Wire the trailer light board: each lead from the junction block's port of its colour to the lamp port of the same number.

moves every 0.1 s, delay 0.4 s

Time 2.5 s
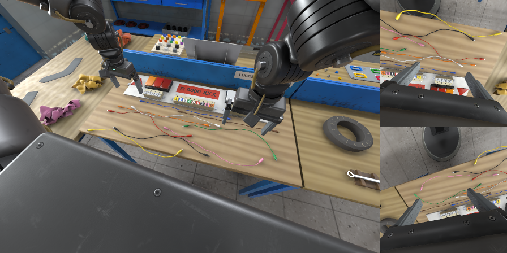C558 R542592305500600500406500533110e582480278 L433608365500600500406500533110e394505329 E519558

hold
B499500503
B498500511
B496500522
L498500499 B494500534
B491500544
R497499499 B490500553
L498499498 B488499561
B487499568
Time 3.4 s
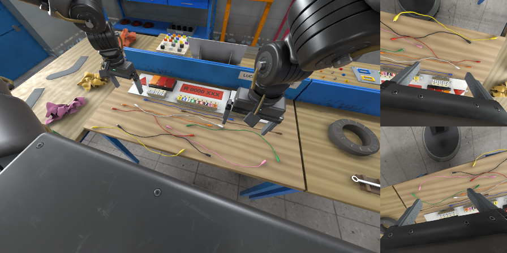C558 R542592305500600500406500533110e582480277 L432608365500600500406500533110e395505330 E519558

B485499573
B485499577
B485499578
R500500500 B484499580
R500500500 B484499578
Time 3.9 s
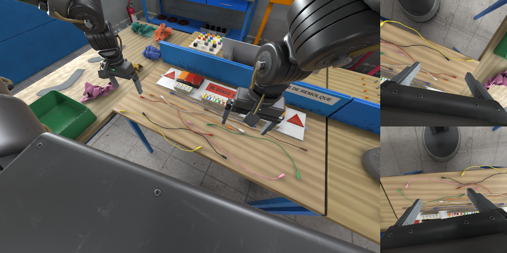C558 R542592306500600500406500533110e584480276 L432608365500600500406500533110e397505332 E519558

B485499576
B486499572
B487499567
B489499559
B490499551
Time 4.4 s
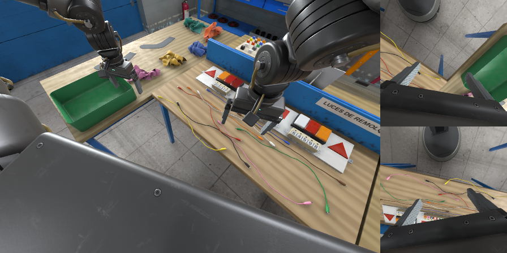C558 R542592306500600500406500533110e584480276 L432608365500600500406500533110e397505332 E519558

R502500500 B492499541
L502500500 B494499531
B496500519
L503500501 B498500509
R502501500 B505500506
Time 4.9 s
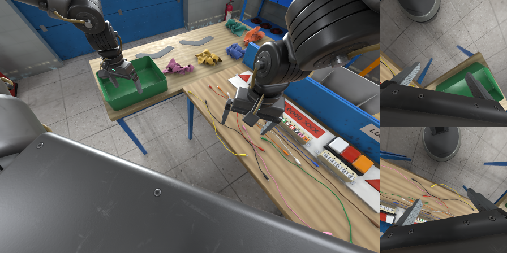C558 R542591306500600500406500533110e583480277 L432608365500600500406500533110e396505331 E519558

B518500514
R502501502 B532500527
R500501506 B545501538
B554502546
L498502504 B560503550
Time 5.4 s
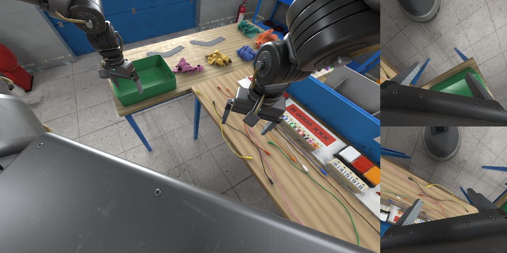C558 R542591306500600500406500533110e582480278 L433607366500600500406500533110e394505330 E519558

B559503549
B557502546
B550502540
B539501532
B526501522
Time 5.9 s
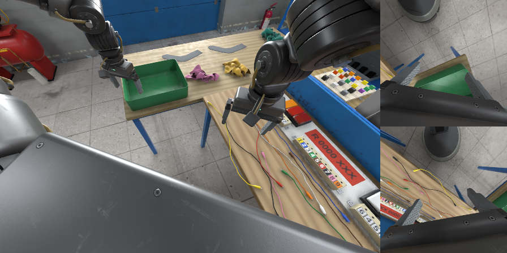C558 R542592305500600500406500533110e582480272 L432608365500600500406500533110e395505327 E519558

L500498497 B512500509
R500499494 L501498496 B502500497
B499500486
R502499496 B499500475
B500500466
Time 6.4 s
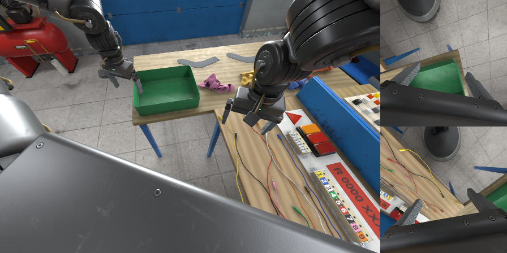C558 R542592305500600499406500533110e582480275 L432608365500600499406500533110e394505327 E519558

L503501503 B500500458
B500500451
B499500443
R501499497 B499500436
L501499498 B499500430
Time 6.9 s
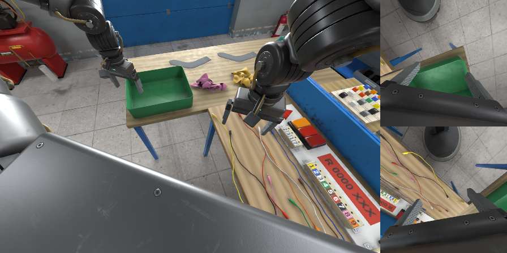C558 R542591306500600500406500533110e582480279 L433608366500600500406500533110e393505328 E519558

R502500499 B500500426
B500500422
L501500501 B499500420
B499500419
B499500419
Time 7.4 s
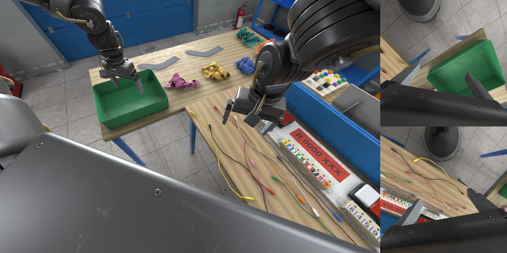C558 R542591306500600500406500533110e581480281 L433608366500600500406500533110e391505327 E519558

B499500420
B499500421
B500500427
B500500431
L499500500 B500500437
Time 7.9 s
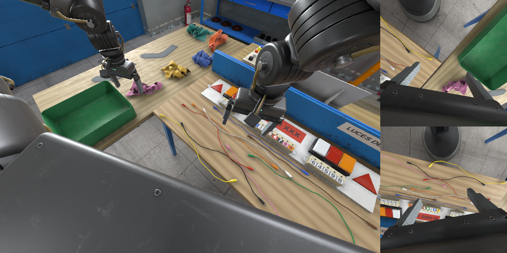C558 R542592305500600500406500533110e581480281 L433608366500600500406500533110e391505326 E519558

B499500444
B499500452
B499500459
L498500499 B500500468
R499500501 B500500478
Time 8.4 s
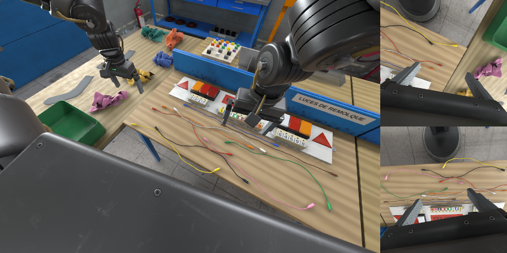C558 R542592305500600500406500533110e581480279 L433608366500600500406500533110e392505327 E519558

B500500488
R498500500 L498500500
hold
hold
hold
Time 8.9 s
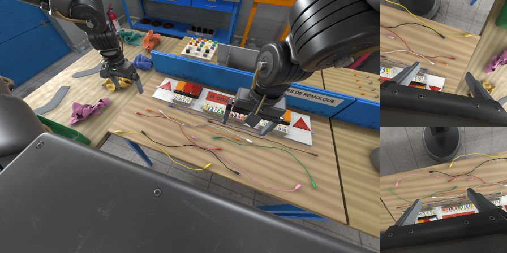C558 R542592305500600500406500533110e582480278 L433608365500600500406500533110e394505329 E519558

hold
L501500500
R500504500e500504500 L500504500e500504500
R500511500e500511500 L500511500e500511500
R500519500e500519501 L499519500e500519500
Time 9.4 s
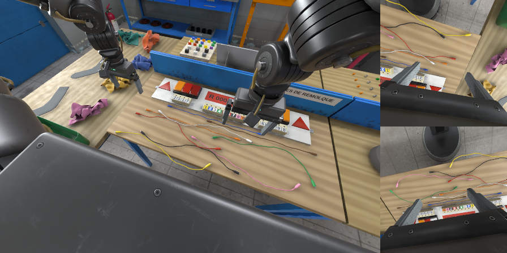C558 R542592305500600500406500533110e583480278 L433608365500600500406500533110e394505329 E519558

R500525500e500524503 L500525500e500524501
R500528500e500526503 L500528500e500525502
R500525500e500524502 L501525500e501524501
R500522499e500522500 L500522500e500522500
R500521499e500521499 L500521499e500522500
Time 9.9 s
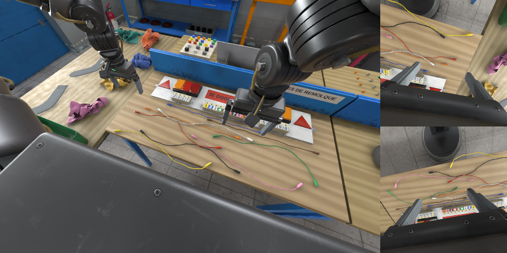C558 R542592306500600500406500533110e582479278 L433608366500600500406500533110e394504329 E519558

R500521499e500522499 L500521499e500522500
R500519500e500520498 L500519500e500521499
R500514500e501517495 L500514500e499518497
R500507500e501509496 L500507500
hold
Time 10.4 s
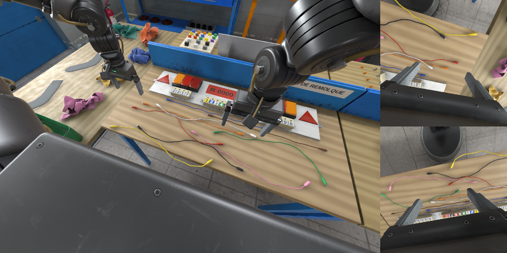C558 R542593305500600500406500533110e582480279 L433610365500600500406500533110e394505330 E519558

hold
hold
hold
E497499
E480490
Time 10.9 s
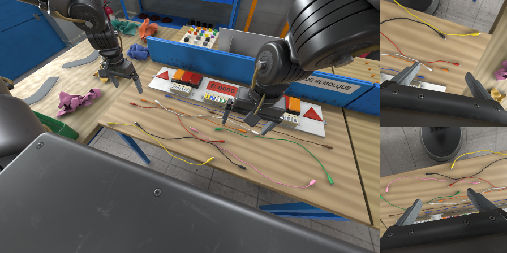C558 R542591305500600500406500533110e582480278 L433608365500600500406500533110e394505329 E519558

E453477
E431466
E427465
E446474
hold
